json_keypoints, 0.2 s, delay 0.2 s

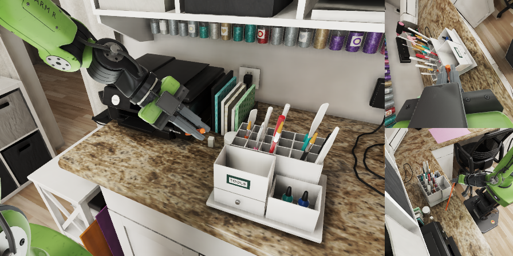R 402 -98 240, 30 -66 -69, -78 24 -57, 10. Camera 9 -318 553, 71 43 -56, 48 -87 -6
{"arm": {"points": [366.0, -19.0, 322.9, 413.5, -101.9, 248.8, 390.3, -94.8, 231.9]}}

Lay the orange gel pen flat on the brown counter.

{"arm": {"points": [364.5, -20.5, 294.0, 400.8, -93.5, 205.0, 382.6, -79.8, 190.4]}}
